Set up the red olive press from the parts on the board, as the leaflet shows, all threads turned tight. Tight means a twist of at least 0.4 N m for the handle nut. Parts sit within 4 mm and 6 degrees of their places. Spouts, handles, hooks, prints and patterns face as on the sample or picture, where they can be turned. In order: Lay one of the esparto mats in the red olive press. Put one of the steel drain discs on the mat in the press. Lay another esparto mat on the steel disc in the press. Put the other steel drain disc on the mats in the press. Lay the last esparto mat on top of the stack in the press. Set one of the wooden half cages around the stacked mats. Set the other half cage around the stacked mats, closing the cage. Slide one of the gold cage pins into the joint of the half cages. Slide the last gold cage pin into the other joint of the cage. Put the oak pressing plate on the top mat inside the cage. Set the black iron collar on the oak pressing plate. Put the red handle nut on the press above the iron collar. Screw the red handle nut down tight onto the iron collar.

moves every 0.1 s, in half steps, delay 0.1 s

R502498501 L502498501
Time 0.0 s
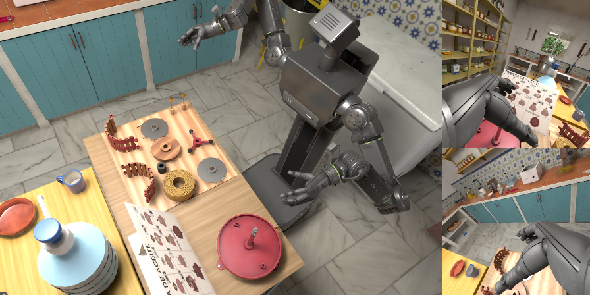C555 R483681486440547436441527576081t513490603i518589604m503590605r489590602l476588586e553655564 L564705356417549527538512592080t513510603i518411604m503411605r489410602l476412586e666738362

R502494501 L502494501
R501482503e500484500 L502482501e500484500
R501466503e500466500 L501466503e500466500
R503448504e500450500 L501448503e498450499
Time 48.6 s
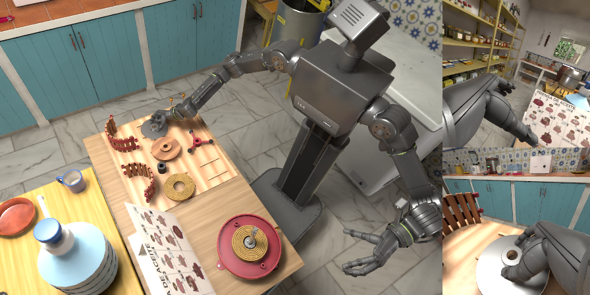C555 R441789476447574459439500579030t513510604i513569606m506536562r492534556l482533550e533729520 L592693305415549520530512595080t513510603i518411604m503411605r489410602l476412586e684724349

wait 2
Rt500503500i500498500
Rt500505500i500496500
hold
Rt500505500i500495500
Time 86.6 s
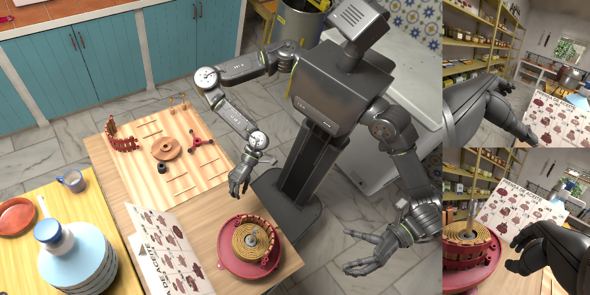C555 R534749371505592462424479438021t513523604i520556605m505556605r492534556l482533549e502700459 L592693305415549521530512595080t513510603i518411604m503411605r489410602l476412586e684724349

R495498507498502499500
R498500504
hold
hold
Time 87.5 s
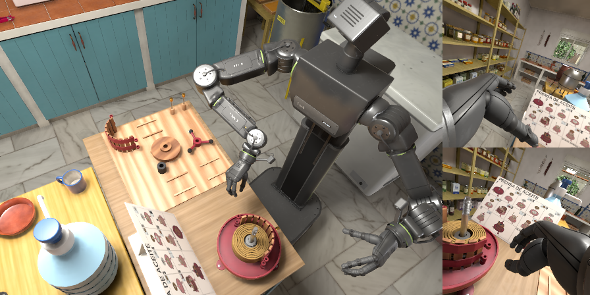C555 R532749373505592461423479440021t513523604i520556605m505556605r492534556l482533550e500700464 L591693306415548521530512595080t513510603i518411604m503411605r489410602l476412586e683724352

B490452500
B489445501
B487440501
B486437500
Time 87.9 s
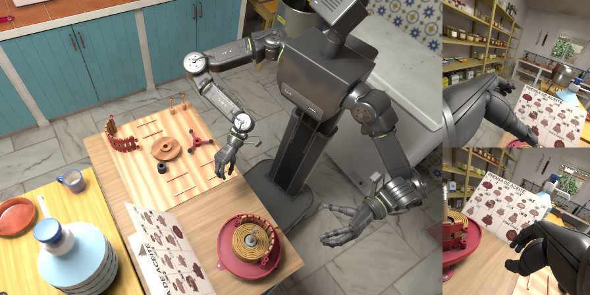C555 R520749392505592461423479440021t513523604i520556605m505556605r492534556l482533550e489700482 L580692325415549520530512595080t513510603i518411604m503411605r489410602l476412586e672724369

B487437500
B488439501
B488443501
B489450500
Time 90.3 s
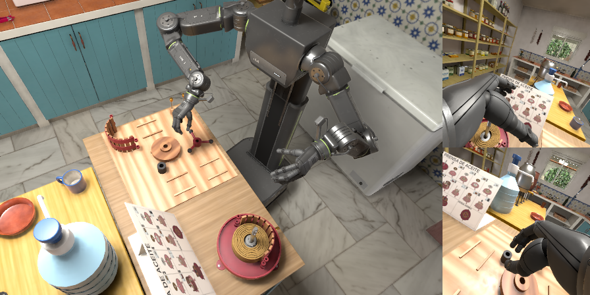C555 R477745438507592462420483443022t513522604i520557605m505556605r492534556l482533550e461694536 L555693367415549520530512595080t513510603i518411604m503411605r489410602l476412586e647724412

R359466536504512491500e497462558
R359466536503512493500e499464548
R359466536501512492500e501468539
R359468536501514492500
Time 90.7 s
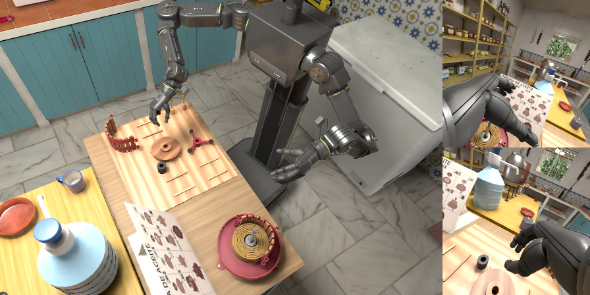C555 R455740444510593464415488448022t513522604i520557605m505556605r492534556l482533550e460687546 L555693367415549520530512595080t513510603i518411604m503411605r489410602l476412586e647724412

R359474536503514493500
R359478536503514493500
R357486535503512493500
R356492537504512491500
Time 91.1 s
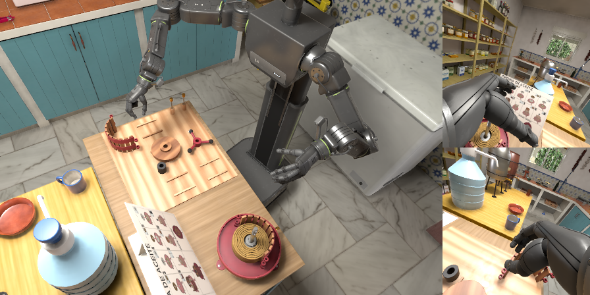C555 R432736449512593465411493454022t513522604i520557605m505556605r492534556l482533550e460684549 L555693367415549520530512595080t513510603i518411604m503411605r489410602l476412586e647724412

R356500537503512493500e497498466
R359508536503514493500e497504451
R370514534503512493500
R383518531502512494500
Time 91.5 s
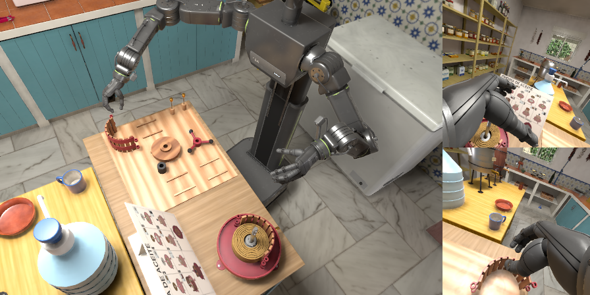C555 R409736454514593466409499460022t513522604i520557605m505556605r492534556l482533550e460683545 L555693367415549520530512595080t513510603i518411604m503411605r489410602l476412586e647724412

R409516525502508496500
R436514518502506496500
R465510511501504498500
hold
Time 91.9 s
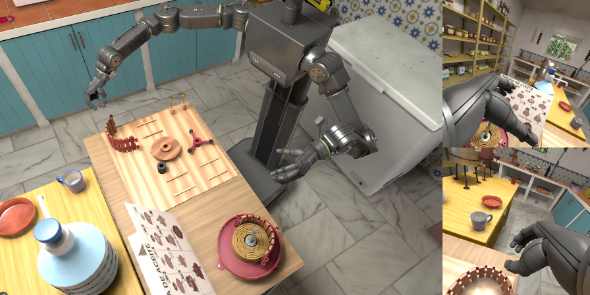C555 R393738459516593466407503464022t513522604i520557605m505556605r492534556l482533550e460687536 L555693367415549520530512595080t513510603i518411604m503411605r489410602l476412586e647724412

hold
hold
hold
hold
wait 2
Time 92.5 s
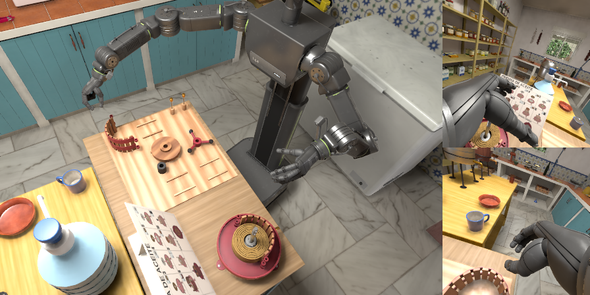C555 R391739459516593466406503465022t513522604i520557605m505556605r492534556l482533550e460688534 L555693367415549520530512595080t513510603i518411604m503411605r489410602l476412586e647724412

hold
R504498502
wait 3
R502502501 L501502503
R502516501e500516494 L501516503e498516499
R502534501e500534494 L501534503e500534500
R502552501e500552494 L501554503e499552502
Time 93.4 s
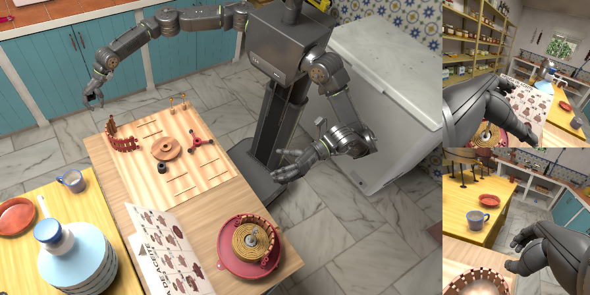C555 R391741459516593466406503465022t513522604i520557605m505556605r492534556l482533550e460688534 L555694368415549520530512595080t513510603i518411604m503411605r489410602l476412586e647725413

R502564501e500562494 L502564501e500560504
R502564501e500562494 L502564501e499560502
R503560503e500562496 L504560502e499560502
R503552503e501556498 L503552503e499554497
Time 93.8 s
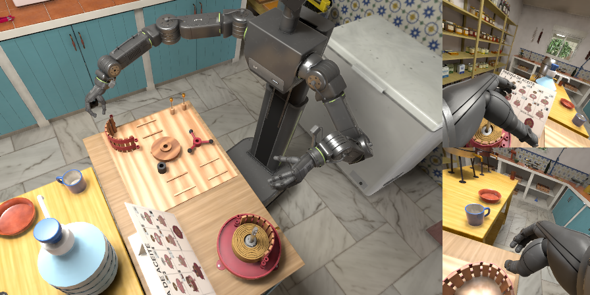C555 R391751459516593466406503465022t513522604i520557605m505556605r492534556l482533550e460697533 L555704367415549520530512595080t513510603i518411604m503411605r489410602l476412586e647734413

R503538503e500548500 L503538503e499544491
hold
hold
hold
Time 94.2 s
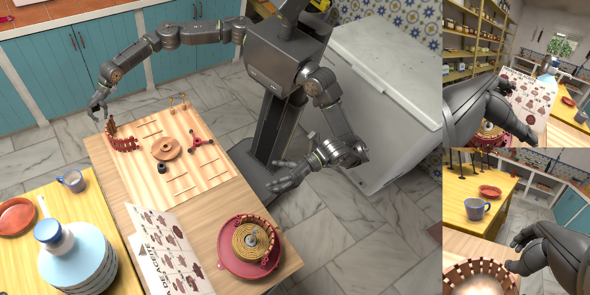C555 R391757459516593466406503465022t513522604i520557605m505556605r492534556l482533550e460704534 L555710368415549520530512595080t513510603i518411604m503411605r489410602l476412586e647741413

hold
hold
R506510496
R509522489
R514538482500502500500
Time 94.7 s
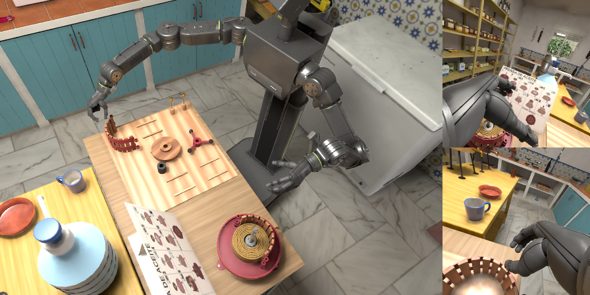C555 R391757459516593466406503465022t513522604i520557605m505556605r492534556l482533550e460705534 L555710368415549520530512595080t513510603i518411604m503411605r489410602l476412586e647742412

R516550478
R515556480
R511558485
R509550489
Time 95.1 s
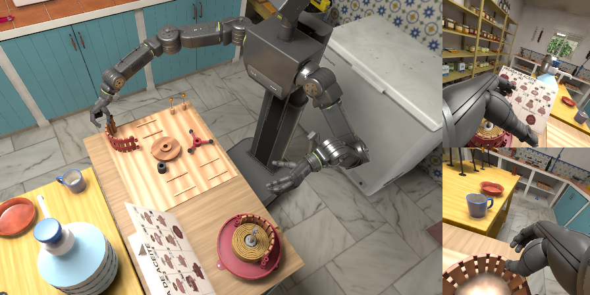C555 R393764456516593466406503466022t513522604i520557605m505556605r492534556l482533550e461708531 L555710367415549520530512595080t513510603i518411604m503411605r489410602l476412586e647742412

R507540494
R505524498
hold
hold
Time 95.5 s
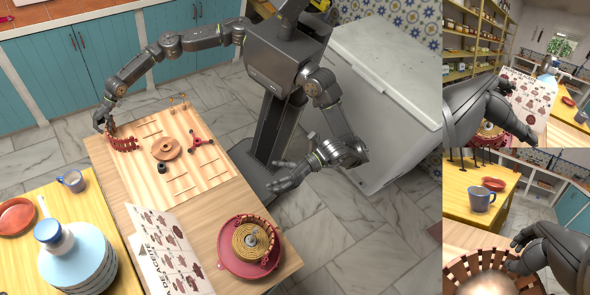C555 R393771454516593466406503466022t513522604i520557605m505556605r492534556l482533550e462712528 L555710367415549520530512595080t513510603i518411604m503411605r489410602l476412586e647742412

hold
hold
Rt500505500i500495500m500495500
hold
Ri500495500m500495500
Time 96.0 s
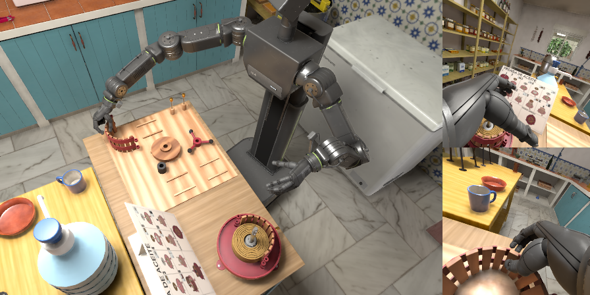C555 R393772454516593466406503466018t513524604i520554605m505554605r492534556l482533550e462712527 L555710368415549520530512595080t513510603i518411604m503411605r489410602l476412586e647742412

Rt500504500i500495500m500495500
Rt500504500i500495500m500495500
Rt500504500i500495500m500495500
Ri500496500
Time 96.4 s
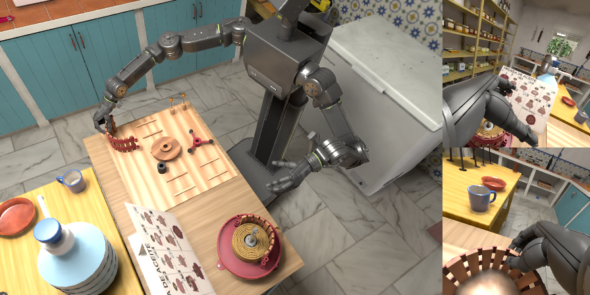C555 R393772454516593466406503466008t513528605i520549606m505548606r492534556l482533550e462712527 L555710368415549520530512595080t513510603i518411604m503411605r489410602l476412586e647742412

Rt501516494i498492497m500493496r500500499l500500499
Rt504531484i497485492m499486491r500500497l500500498
Rt506540473i496480488m498481487l501500498
R501490503l501500498
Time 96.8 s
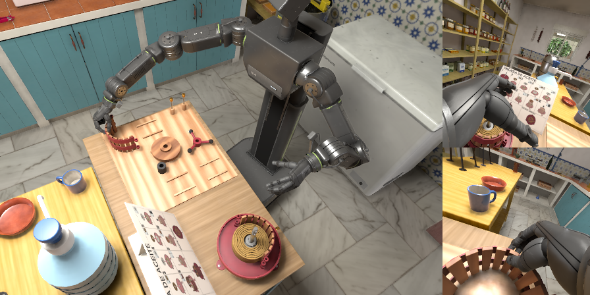C555 R393772454516593466406503466004t513531604i521547605m505546605r492534554l482533549e462713527 L555710367415549520530512595080t513510603i518411604m503411605r489410602l476412586e647742412

R503474503t507539474i495479489m498480487r500500498l501501498
R514452502500502500500t507538475r500500498
R534430501i496478489r500500498l500500498
R562420502499506497500e489436567
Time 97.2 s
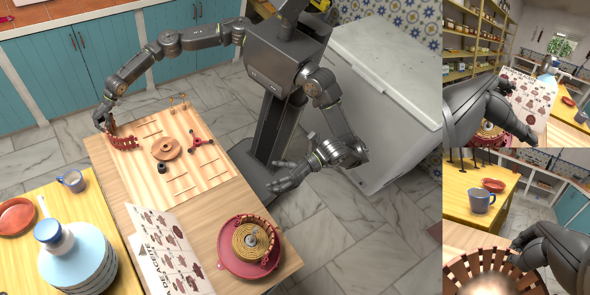C555 R394768454515593466406503466003t513531604i519547605m506547605r492534551l482534547e461711529 L555710367415549520530512595080t513510603i518411604m503411605r489410602l476412586e647742412

R594420505499510497500r500500498l500500498
R617426506498512495500
R630432505498512495500
R633434504498512495500r500501498l500501498
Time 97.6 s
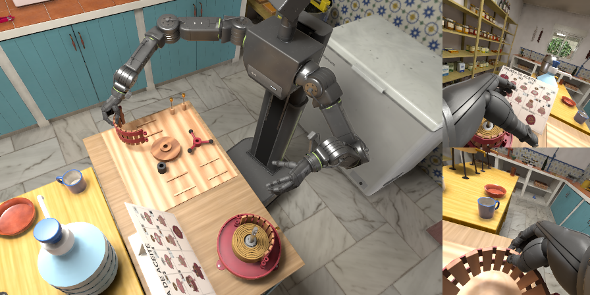C555 R408756454514592464404504471003t512531604i520547605m506546605r492534549l482534545e460701541 L555710368415549520530512595080t513510603i518411604m503411605r489410602l476412586e647742412

R635434505497512497500
R628436504497512497500
R620440505497512497500e504472521
R601450503497510497500
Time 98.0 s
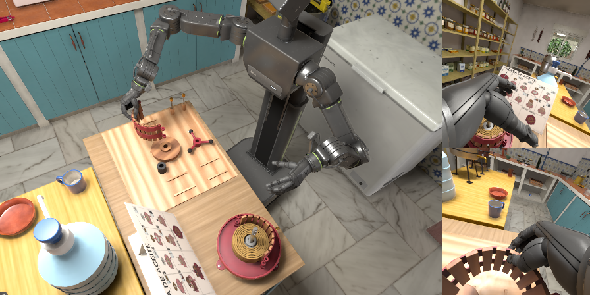C555 R428746454513592462403505478003t512531604i520547605m506546605r492535548l482535543e460696550 L555710368415549520530512595080t513510603i518411604m503411605r489410602l476412586e647742412

R577462502r500501499
R551476502500504496500
R528486501
hold
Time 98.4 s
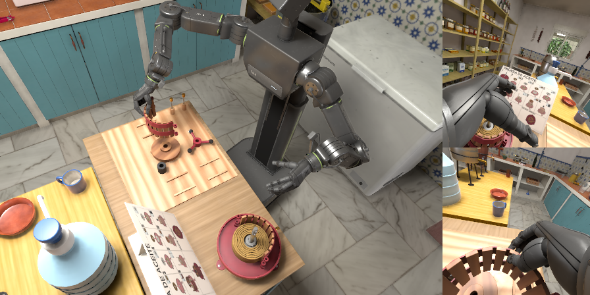C555 R440740454513591461402506482003t512531604i520547605m506546605r492535547l482535543e461693552 L555710367415549520530512595080t513510603i518411604m503411605r489410602l476412586e647742413

hold
R503496503
hold
hold
B501503500
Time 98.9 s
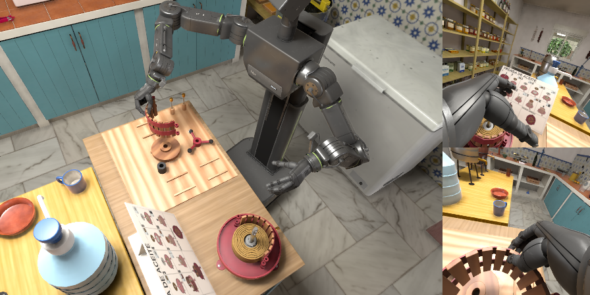C555 R441740454513591461402507482003t512531604i520547605m506546605r492535547l482535543e461692552 L555710368415549520530512595080t513510603i518411604m503411605r489410602l476412586e647742413

B502510500
R503498499 B505521500
B507533500
B510543500
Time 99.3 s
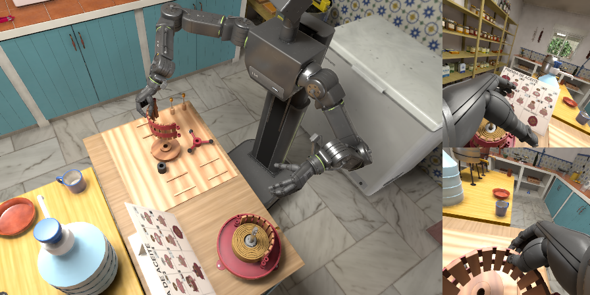C555 R443740450514591460402507482003t512531604i520547605m506547605r492535547l482535543e463692548 L557709363415549520530513595080t513510603i518411604m503411605r489410602l476412586e649742409

B511550500
B513556499
B514560499
L501498503 B514562500
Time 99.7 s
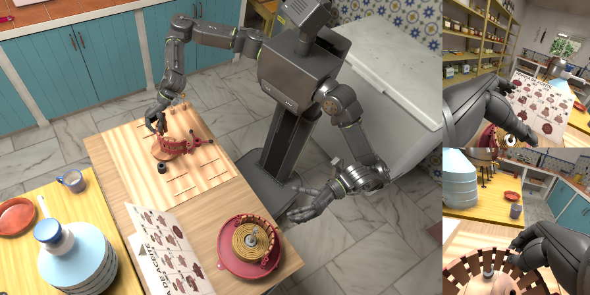C555 R456740429513591461402507482003t512531604i520547605m506547605r492535547l482535543e474692529 L569710342415549520530512595080t513510603i518411604m503411605r489410602l476412586e660742390

B514562500
B513561500
B512556500
B511550500
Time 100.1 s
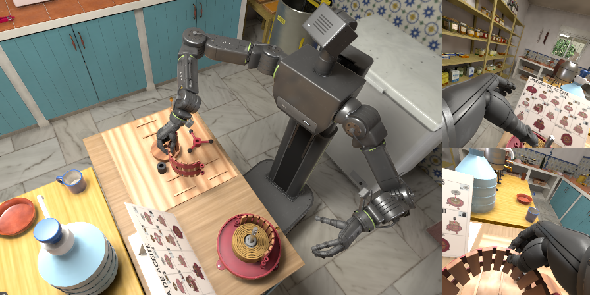C555 R470740405513591461402507482003t512531604i520547605m506546605r492535547l482535543e488692506 L583710318415549520530512595080t513510603i518411604m503411605r489410602l476412586e674742366

B510541500
B508532500
Rt508539474r499501500 B505522500
B502511499
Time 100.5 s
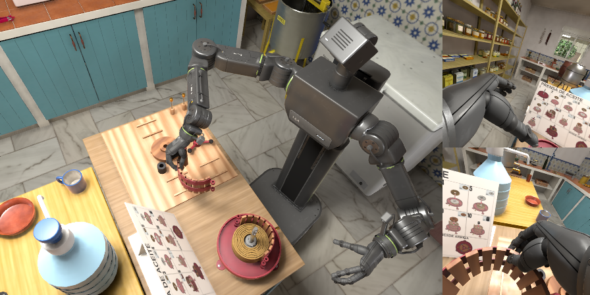C555 R478740390513591461402507482003t513531604i520547605m506546605r492535547l482535543e497692489 L592710303415549521530512595080t513510603i518411604m503411605r489410602l476412586e684742349

hold
hold
hold
hold
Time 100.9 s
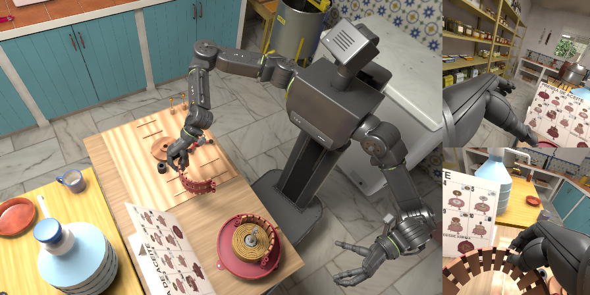C555 R479740390513591461402507483003t513531604i520547605m506546605r491536547l482535543e499692487 L592710303415549520530513595080t513510603i518411604m503411605r489410602l476412586e685742347

hold
hold
hold
hold
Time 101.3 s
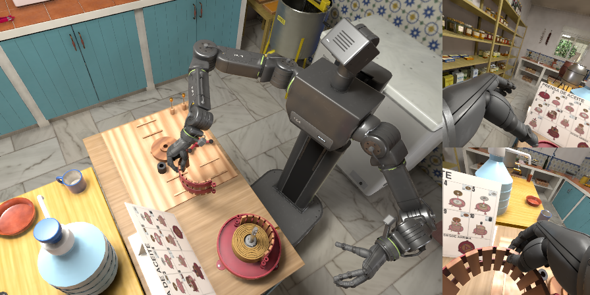C555 R479740389513591461402507482003t513531604i520547605m506546605r491536547l482535543e499692487 L593710302415549521530512595080t513510603i518411604m503411605r489410602l476412586e685742347

hold
hold
hold
R511496489
R522496474500502500500
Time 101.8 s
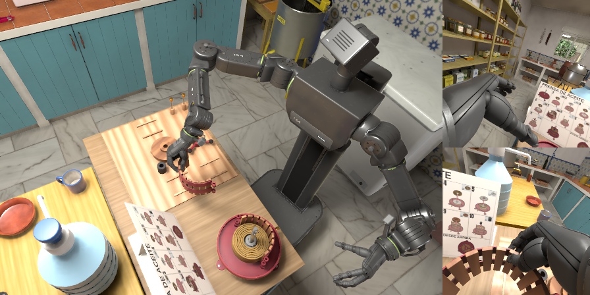C555 R479740389513591461402507483003t513531604i520547605m506546605r491536547l482535543e499692487 L592710302415549521530512595080t513510603i518411604m503411605r489410602l476412586e685742347

R536498450
R552498427498504499500
R565500406498506499500e497496399
R575500393499506497500e504494376
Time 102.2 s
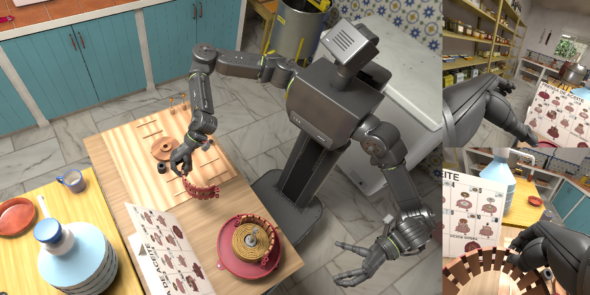C555 R483740383513591461402507484003t513531604i520547605m506546605r491536547l482535543e498692480 L592710302415549520530512595080t513510603i518411604m503411605r489410602l476412586e685742347

R582500387499506497500e513488371
R585500386498506499500e524476365
R585500384498506499500e537468359
R584500383498506499500e548462364
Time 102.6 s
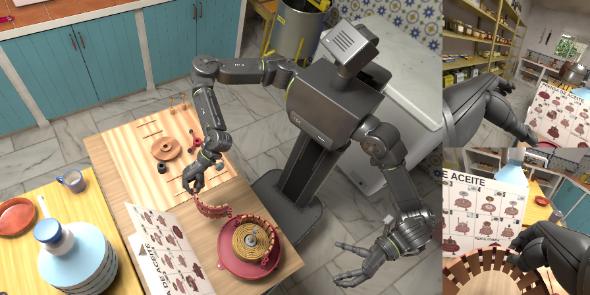C555 R495740365513591460401508487003t513531604i520547605m506546605r491536547l482535543e499690460 L592710302415549520530512595080t513510603i518411604m503411605r489410602l476412586e685742347

R584500383498506499500e561464365
R582500387496508498500e570472369
R577498393e572488380
R567498407498506499500e568502399
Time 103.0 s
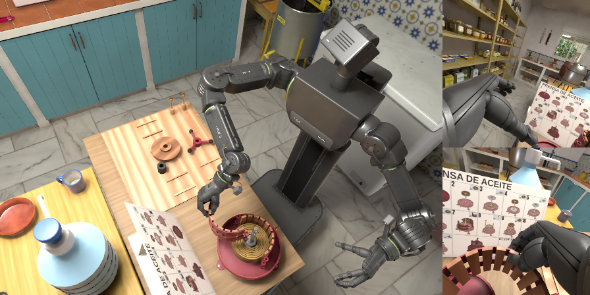C555 R509741345512591459401508490003t513531604i520547605m506546605r491536547l482535543e508685438 L593710302415549520530512595080t513510603i518411604m503411605r489410602l476412586e685742347

R552498427498504499500e557512422
R539498449e543512444
R522498472e527506468
hold
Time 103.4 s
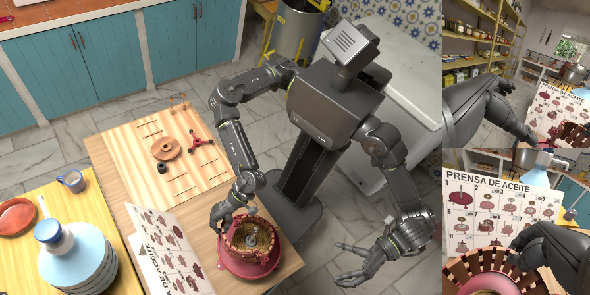C555 R518741332511590459401509493003t513531604i520547605m506546605r491536547l482535543e518685424 L593710302415549521530512595080t513510603i518411604m503411605r489410602l476412586e685742347

hold
R502496501
hold
hold
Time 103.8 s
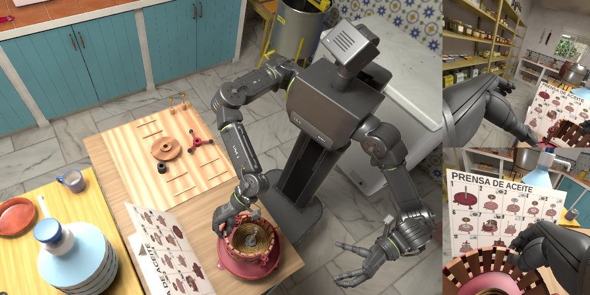C555 R519741330511590458401509493003t513531604i520547605m506546605r491536547l482535543e519685422 L593710302415549521530512595080t513510603i518411604m503411605r489410602l476412586e685742347

R502506505500502504500
R502516505499504508500
R502526505501504509500
R502532505
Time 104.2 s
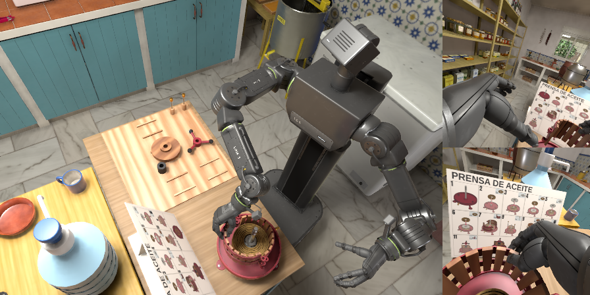C555 R519742330509590458400507494003t513531604i520547605m506546605r491536547l482535543e520685422 L593710302415549521530512595080t513510603i518411604m503411605r489410602l476412586e685742347

R502538505
R502542505i495478488m498480488
R502550505
R504556506
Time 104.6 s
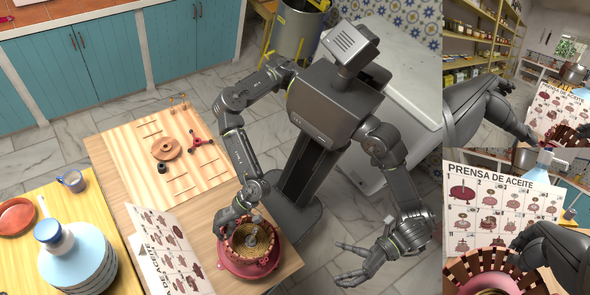C555 R520748330506591459400504495003t513531604i520547605m506546605r491536547l482535543e520689420 L593710302415549521530512595080t513510603i518411604m503411605r489410602l476412586e685742347

R508556508e506528490
R510552508
R514536512
R520520515
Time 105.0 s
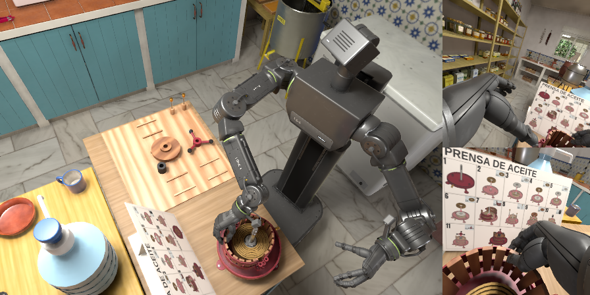C555 R520757331506591459400504495003t513531604i520547605m505546605r491536547l482535543e521693419 L593710302415549521530512595080t513510603i518411604m503411605r489410602l476412586e685742347

R523508518
R523502518
R522498516
R520498515
